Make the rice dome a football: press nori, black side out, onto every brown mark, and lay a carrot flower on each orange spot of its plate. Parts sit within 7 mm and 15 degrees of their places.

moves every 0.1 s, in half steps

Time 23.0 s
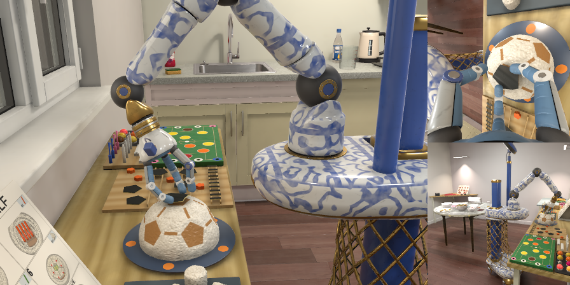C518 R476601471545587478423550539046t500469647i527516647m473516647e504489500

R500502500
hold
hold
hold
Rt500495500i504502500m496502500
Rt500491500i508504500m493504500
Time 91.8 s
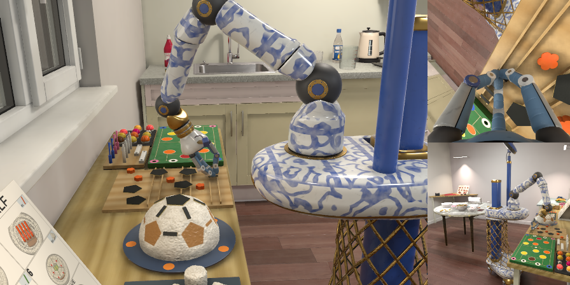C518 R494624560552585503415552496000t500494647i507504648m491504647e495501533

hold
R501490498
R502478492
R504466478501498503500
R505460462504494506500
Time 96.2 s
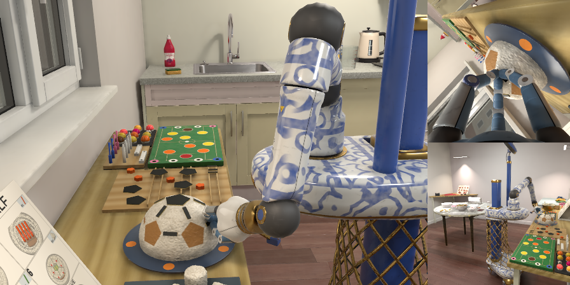C518 R494615462456544578424527441000t500493647i507504647m491504647e541512440

Ri496498498
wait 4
R502500501
R503498499t500503498
Ri496498498
hold
hold
Rt500502499i497498498m503499498
Rt500497500i502501499m500501499
Rt500491500i506504500m496503500
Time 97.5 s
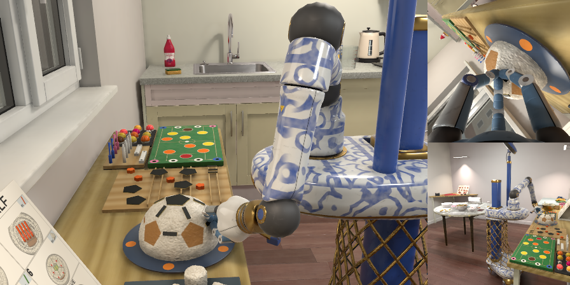C518 R495614462456545578424527441003t500491647i508505647m491505646e541512440

Rt500490500i508504500m495504500
Rt500493500
hold
Rt500500499i501500500
Rt500501500
R504494500
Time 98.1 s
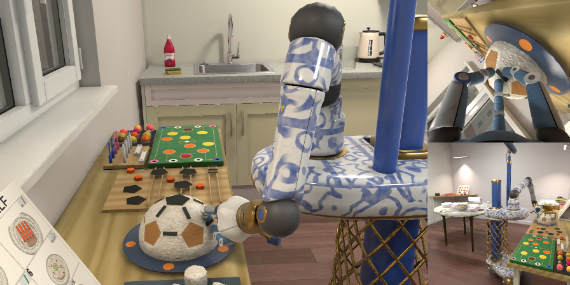C518 R495614462456545578424527441016t500484646i514508647m486508647e541512440

R510486498
R516474503
R523462513496502498500
R523456531491506496500
R521456554483510494500
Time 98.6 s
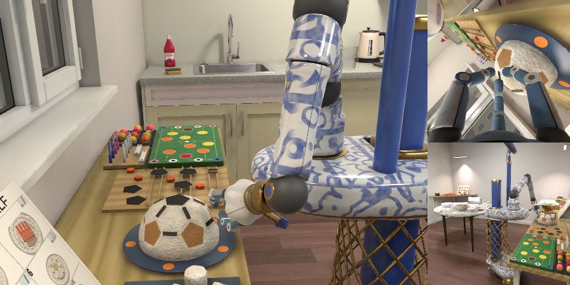C518 R499607464457548577424526441016t500484647i514508647m486508647e543503445

R513462575477514492500
R505468591472516489500
R499476601468520487500
R497482605467522486500
R494488606467524485500
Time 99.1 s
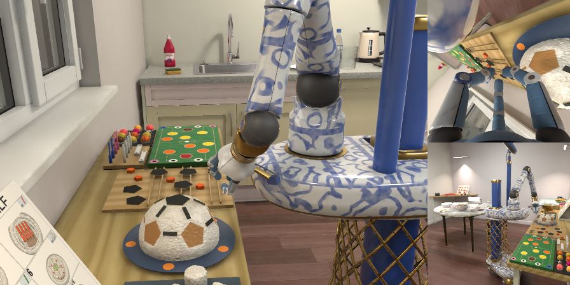C518 R501601487474570567417520447016t500484647i514508647m486508647e540482467

R492492605470524484500
R490494606470526484500
R488498605471526482500
R487500607473526483500
R485504606475528482500
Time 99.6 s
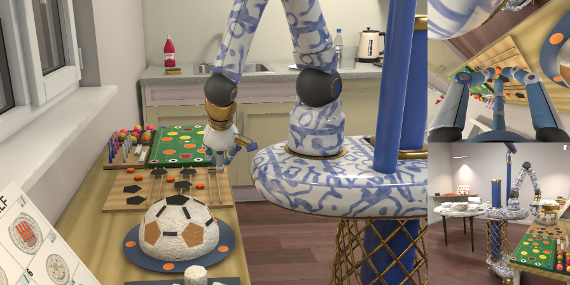C518 R500601517502589546409521464016t500484647i514508647m486508647e534472492

R485506606476528480500
R484510608477526478500
R484514608480526477500
R485520606480528477500
R486526604481528475500
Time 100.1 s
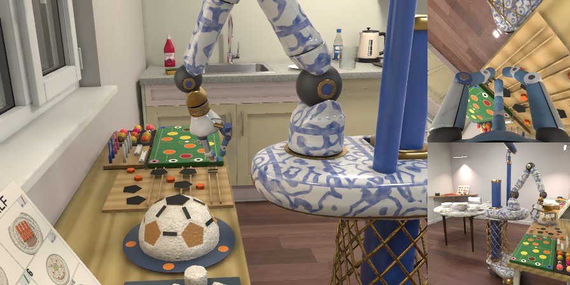C518 R497604543530592523408535482016t500484647i514508647m486508647e519476510

R486530604483526474500
R485538597485524475500
R488548587486522478500
R492554569491516482500
R495554548496510489500
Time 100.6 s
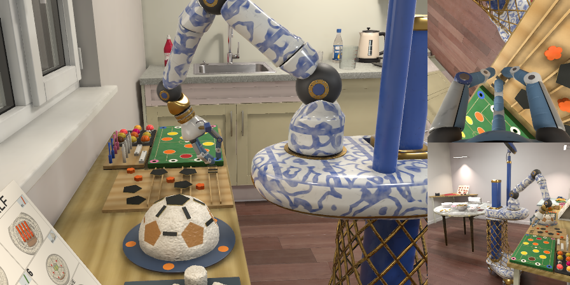C518 R494616565551586504414551494016t500484647i514508647m486508647e499494529

R496546527500504496500
R498536513
R500522504
R500510500
hold
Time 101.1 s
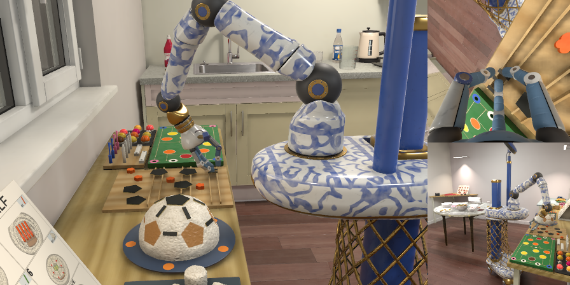C518 R494623568552585504415552495016t500484647i514508647m486508647e495502533

R501500498500500500500
hold
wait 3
R500506500500502500500t500505500i495498500m504497500
R500512500
R500510500500502500500t500505500i495497500m504497500
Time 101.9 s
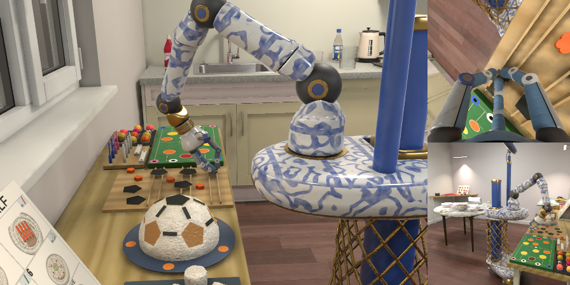C518 R494624567552585503415552495008t500488647i510506647m489506647e494503534

Rt500505500i495497500m505497500
R500500500t500505500i495497500m505498500
Rt500505500i495497500m505498500
Rt500502499i497498498m502499498
Rt500502498i496498497m503498497
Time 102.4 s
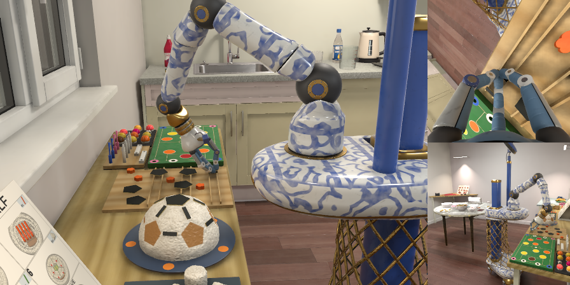C518 R494624567552585503415552496001t500492647i507504648m492504647e494503534

hold
hold
hold
hold
R499488497
R500474491499500502500
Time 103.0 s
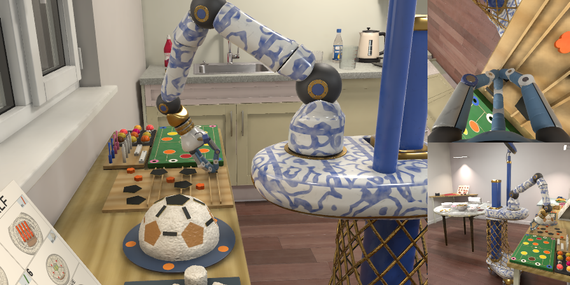C518 R494624567552585503415552496001t500492646i507504647m492504647e494503534

R502462477496504505500
R503456461489508508500
R504458449483514512500
R507464439477520516500
R506470432472524518500
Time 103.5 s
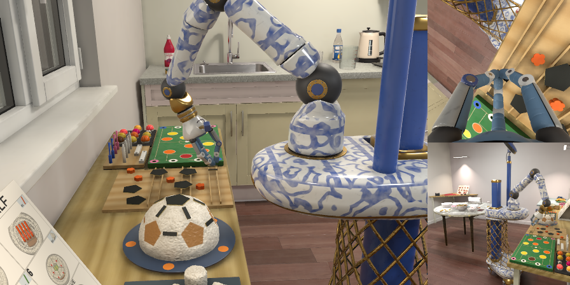C518 R495614556544589490410544499001t500492646i507504647m492504646e504491533

R505474429469524519500
R506478426469524519500
R506482426468524516500
R505486425466526515500
R505488425466526515500
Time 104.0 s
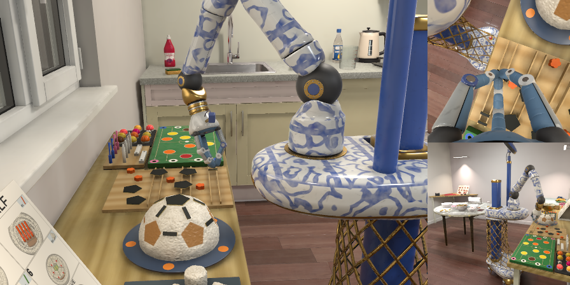C518 R495609536525588459405531509001t500492646i507504647m492504646e514484538

R505490425465524512500
R503494424464522511500
R501498423464522511500
R503498424464522511500
R502502421463522509500
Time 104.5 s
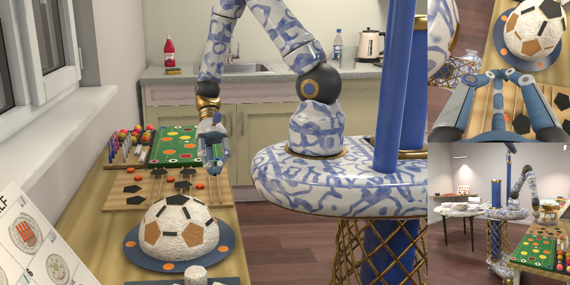C518 R496607517507575434405525518001t500492646i507504647m492504646e518485546

R499506422461522508500
R498510426462520506500
R496514429466516506500
R491520434473512505500e468566545
R487526443481508502500
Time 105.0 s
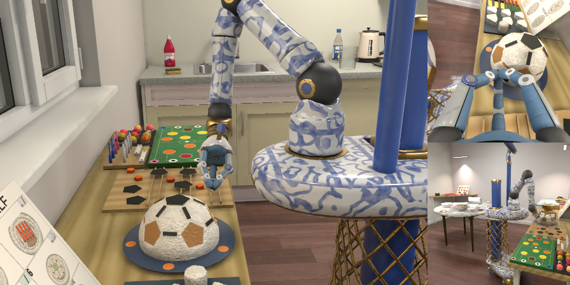C518 R494609496490549413407527526001t500492646i507504647m492504646e513498560

R488526459490506502500
R491520476
R496510489
R497504496500500500500
hold
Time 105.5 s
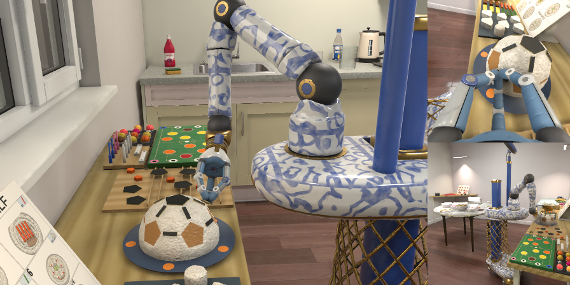C518 R492613490488545412408527527001t500492646i507504647m492504646e509506562

hold
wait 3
R496502498
R495504497
R493506497
R494504495
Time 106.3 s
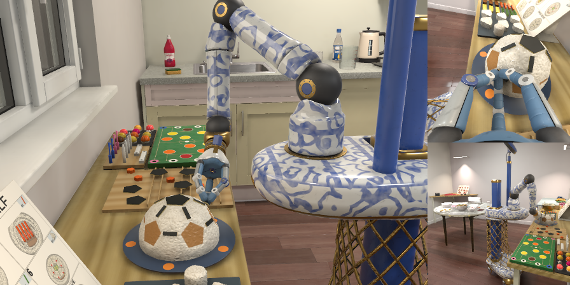C518 R491614489488545412408527527001t500492646i507504647m492504646e508507562

R495504496
R495504496
hold
hold
hold
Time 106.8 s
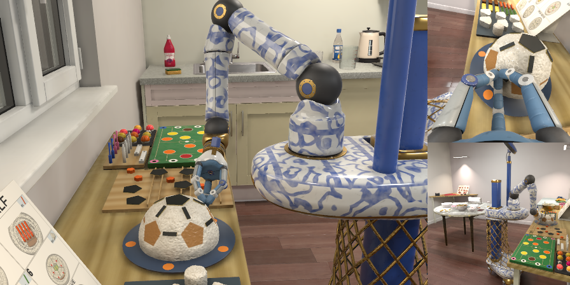C518 R490615488488545412408527526001t500492646i507504647m491503646e507508562

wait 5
R502498501
hold
hold
hold
hold
R502498501
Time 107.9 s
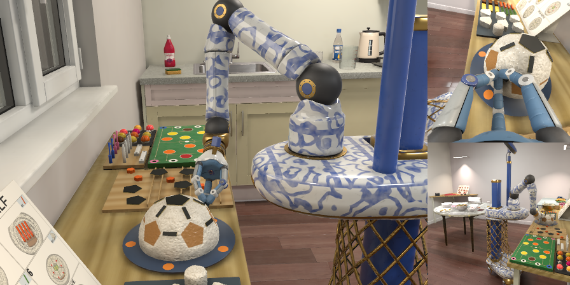C518 R491615488488545412408527527001t500492646i507504647m491504646e507507562

hold
hold
hold
R499498502507500494500
R499494502511500490500
R501496498509500491500
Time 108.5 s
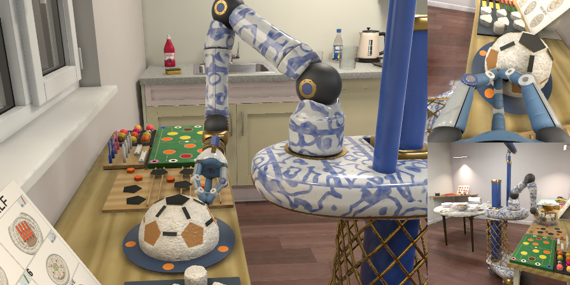C518 R491614489490549414409529528001t500492646i507504647m491504646e507504559

R499500497504500495500
R496504498
R495504496
hold
R499502497
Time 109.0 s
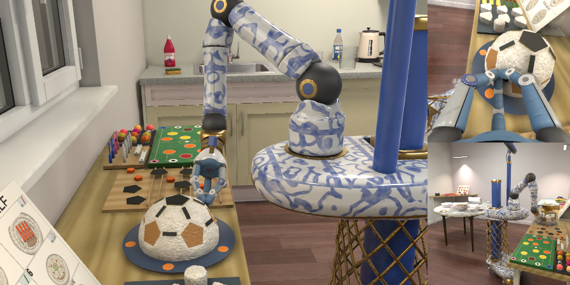C518 R490615488491551415409531528001t500492646i507504647m491504646e507503558

hold
hold
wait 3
R498500499
R498502499
hold
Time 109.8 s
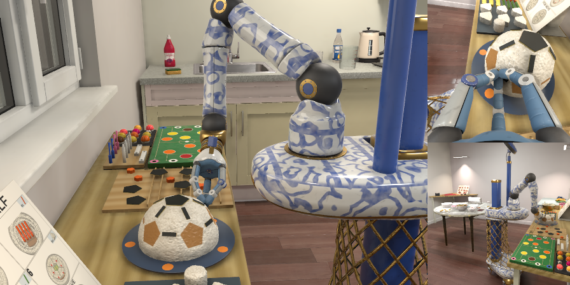C518 R490615488491551414409531528001t500492646i508504647m492504646e506504558

hold
hold
hold
Rm503499499
hold
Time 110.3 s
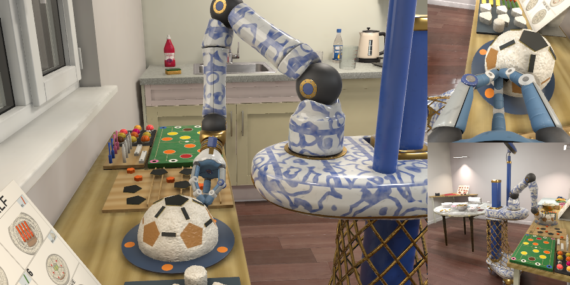C518 R490615488491551414409531528001t500492646i508504647m492504646e506504558

hold
hold
hold
R500502500
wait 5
R502500501
hold
hold
R502500501
hold
hold
hold
Rt500501499i496499498m502499499
Rt500497500i500501499m498501500
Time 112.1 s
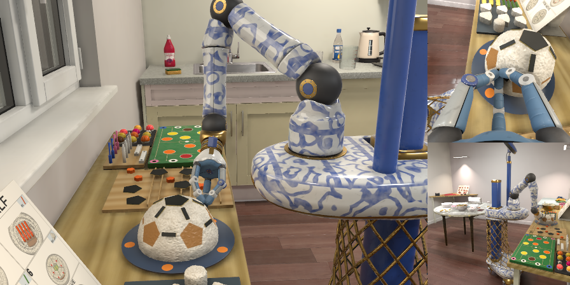C518 R490615488491551414409531528001t500492646i509504647m493504646e506504558

Rt500493500i504504499m494503500
Rt500492500i505504499m493504500
Ri505504500
hold
R503494504
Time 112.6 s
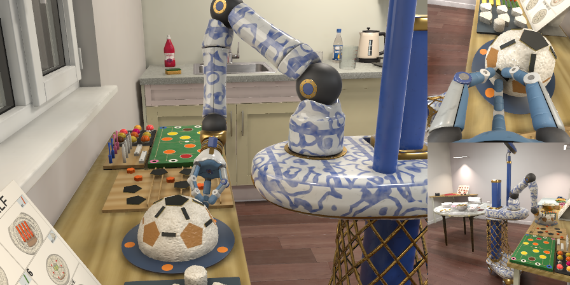C518 R490615488491551415409531528015t500484646i513507646m486508646e506504558

R506486512
R510478527503504495500
R514474544504512486500
R515474558509524476500
R513478566514536462500
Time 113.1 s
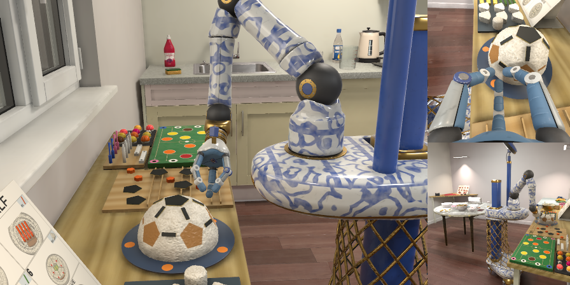C518 R493610497488555417415538538017t500484646i514508647m486508646e513495556

R509484570515546454500
R505490573515552454500
R504492575514556456500
R505494573513560458500
R504496575510562460500
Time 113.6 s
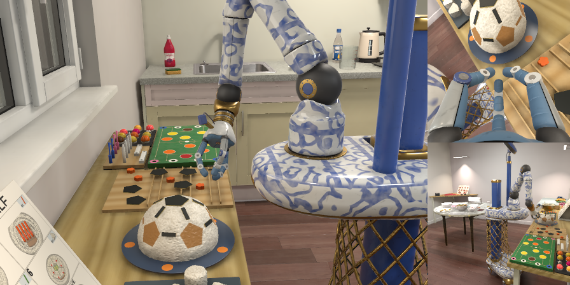C518 R494607516478572434462556573017t500484646i514508647m486508646e523483548

R504500575509564462500
R502502576507566466500
R501502573507568470500
R501504573506570474500
R502506574504572478500
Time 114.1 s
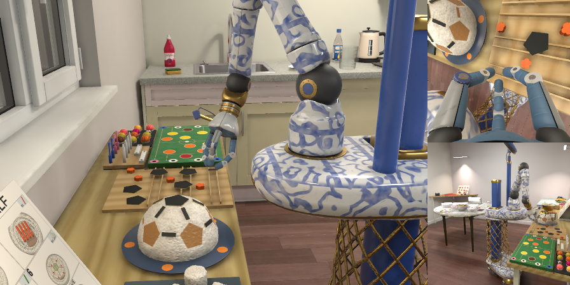C518 R494608536467583455527554580017t500484646i514508647m486508646e528478544

R502508576501572483500
R500510575500572487500
R501514573498574490500
R501516573496574494500
R501520572495572497500
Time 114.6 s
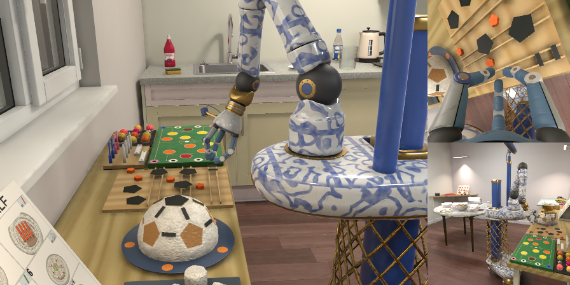C518 R494612556455587480575549544017t500484646i514508647m486508646e530479547

R499524568494570499500
R499530562495558502500
R499536553496540503500
R499538539498524504500
R499534521
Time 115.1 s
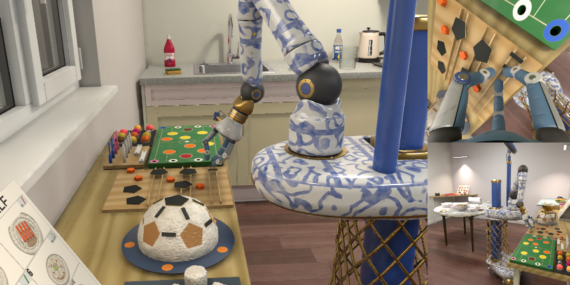C518 R494620571449586497586551504017t500484646i514508647m486508646e526486556

R500522509
hold
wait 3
R500500500
hold
hold
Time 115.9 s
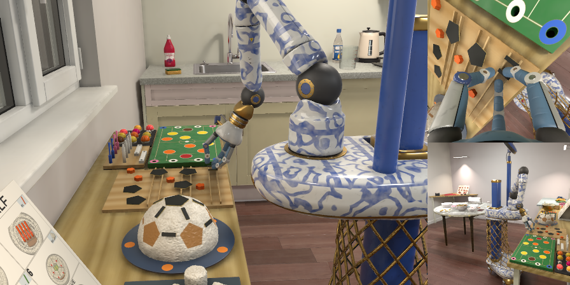C518 R494623572449586498586551504017t500484646i514508647m486508646e524489558

R500508500t500504500i496497500m504498500
R500514500
R500512500t500504500i495497500m504498500
Rt500504500i495497500m504498500
Rt500504500i495498500m504498500
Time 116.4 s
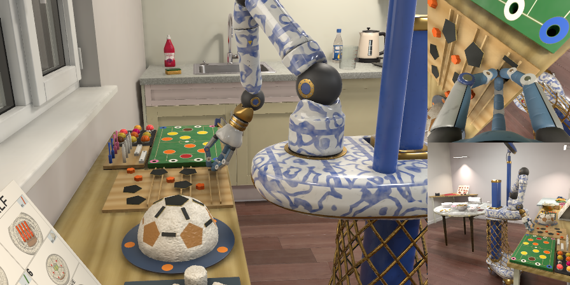C518 R494625572449586498586551504005t500489646i509505647m490506647e522491560

Rt500504500i495497500m504498500
Rt500504500i495497499m504497500
Rt500504500i499500499m500500499
Rt500501499i496498498m503498498
Rt500501498i495497497m504498497
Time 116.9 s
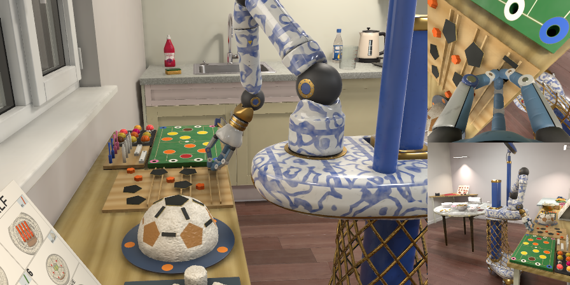C518 R494625572449586498586551504001t500492647i507504648m491504647e522491560

Rt500501499
hold
hold
R499488497
R497474492498500499500
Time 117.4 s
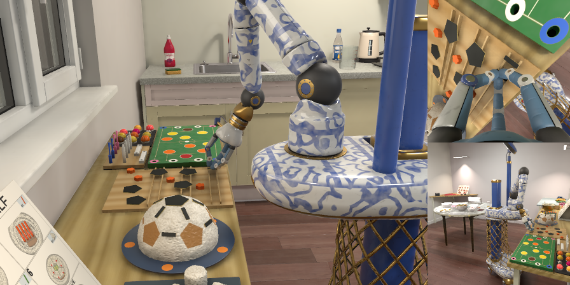C518 R494623572449586498586551504001t500492647i507503647m492504647e523490559

R489462477495498497500
R479458461489494495500
R467458443479490492500
R460462430472488489500
R457468422467486486500
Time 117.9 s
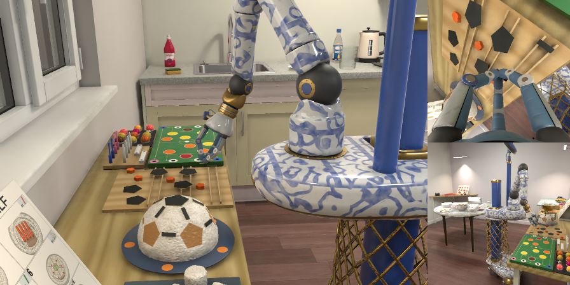C518 R487613559455587481589546502001t500492647i507503647m492504647e528481550

R455474417464484487500
R457480413462484486500
R456484411461484488500
R456486411461484488500
R455490412460484490500
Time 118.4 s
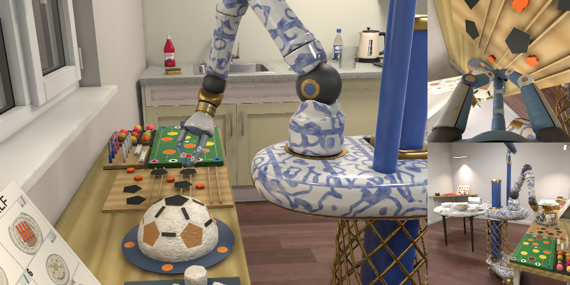C518 R476608535470580448593536502001t500492647i507503647m492504647e520483544

R456492411460486490500
R456496411460486490500
R459500410460486492500
R461504410461486493500
R464508412463488494500
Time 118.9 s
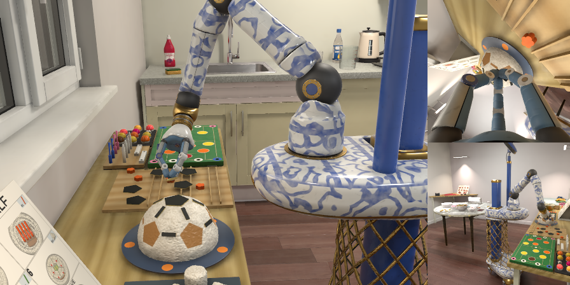C518 R465607511485559421596528503001t500492647i507503647m492504647e506495546

R470514413465490494500
R480520426475494497500
R488524441485498499500
R497524459493500501500
R501520474
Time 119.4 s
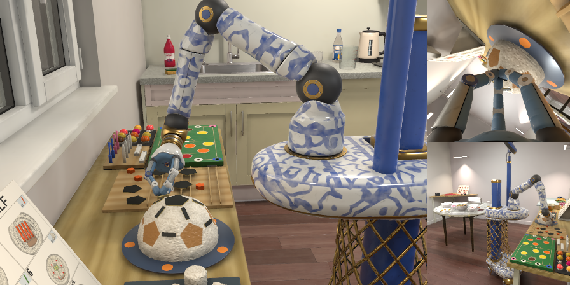C518 R462613495491545411596526503001t500492647i507503647m492504647e496507546

R502512490
hold
R500500500
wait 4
R501502494
R501504489
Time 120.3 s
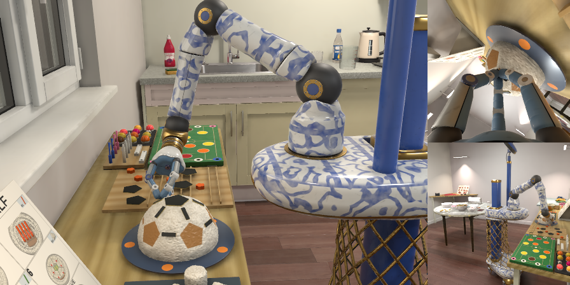C518 R462614494490545412596527503001t500492647i507503647m492504647e495508546

R502506487
R502506490
R503504493
R503504495
hold
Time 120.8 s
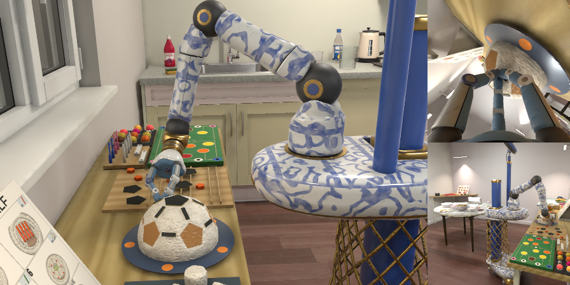C518 R463615491490545411596527503001t500492647i507503647m491504647e495509546

R501502498
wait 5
R499500502
R499498502
R499498502
Rm505499498
hold
hold
hold
hold
Rt500499499i498499498m502500499
Rt500495500i503502499m498502500
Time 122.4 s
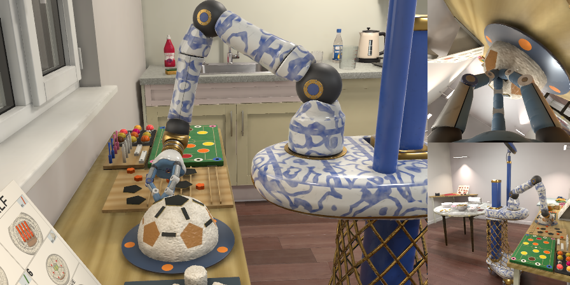C518 R463615491490545412596527503001t500492646i507504647m491504647e495509546

Rt500492500i507504499m495504500
Ri507504500m495504500
hold
R500500500
Ri501501500
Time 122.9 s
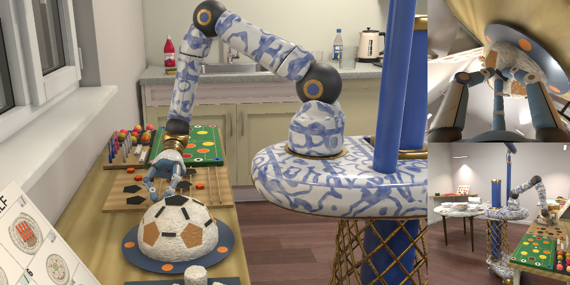C518 R463615492490545412596527503016t500484646i514508647m486508647e495509546

R499498502
R498492508
R499484517
R502476534504500502500
R505474551507504503500
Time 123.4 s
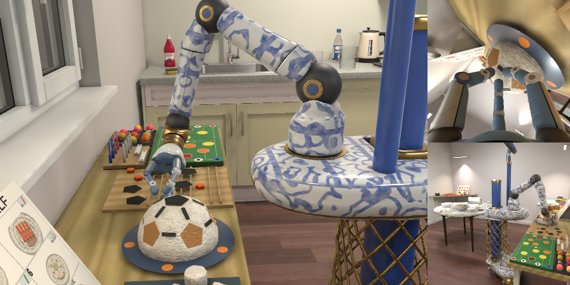C518 R463611497489547412596528503016t500484646i514508646m486508647e497507546

R513476570517508506500
R522480584524512509500
R530484590532514513500
R532488591533516514500
R534492591533516514500
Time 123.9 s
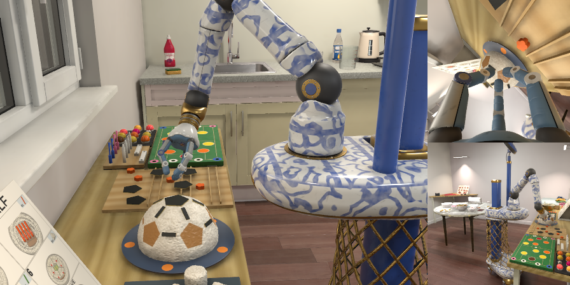C518 R469608519473564428593537499016t500484646i514508646m486508647e509493548

R536498592533516515500
R539500591534518516500
R539502591534518516500
R541504590533518515500
R541508590532518517500
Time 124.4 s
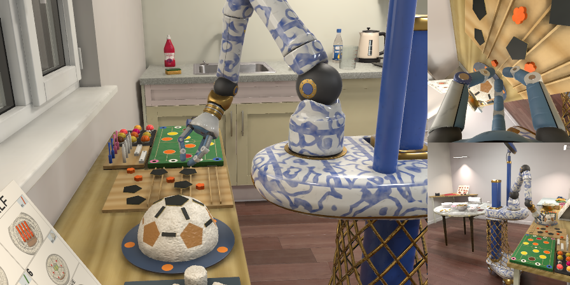C518 R478608544453576455586551497017t500484646i514508646m486508647e522484550

R539512590531518519500
R539514590531518519500
R539518590531518519500
R540522588531518519500
R538528582528518520500
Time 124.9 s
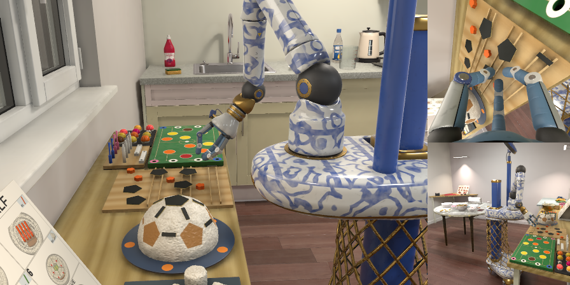C518 R488613567435574484575566500017t500484646i514508646m486508647e530486559

R536532574525514518500
R528536562519510511500
R521538545511506505500
R510534525505504503500
R505526513
